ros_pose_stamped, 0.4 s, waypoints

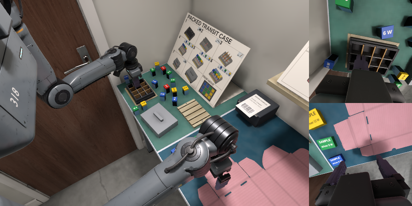R 414 -168 134, 0 0 -100, 0 -100 0, 94. L 348 419 36, 0 0 -100, 11 -99 0, 2. Base. Camera 239 -351 739, 15 64 -75, 92 -37 -13
right_pose: {position: {x: 0.4141, y: -0.1680, z: 0.1339}, orientation: {x: -1.000, y: 0.000, z: 0.000, w: 0.000}}
right_gripper: {position: 0.0940}
left_pose: {position: {x: 0.3478, y: 0.4195, z: 0.0361}, orientation: {x: 0.998, y: 0.056, z: 0.002, w: 0.002}}
left_gripper: {position: 0.0018}
base: {forward: 0.0000, left: 0.0000, turn_left: 0.000}

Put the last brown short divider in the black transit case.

right_pose: {position: {x: 0.4141, y: -0.1681, z: 0.1339}, orientation: {x: -1.000, y: 0.000, z: 0.000, w: 0.000}}
left_pose: {position: {x: 0.3477, y: 0.4194, z: 0.0356}, orientation: {x: 0.998, y: 0.055, z: -0.001, w: 0.000}}
left_gripper: {position: 0.0138}
base: {forward: 0.0000, left: -0.0002, turn_left: 0.000}
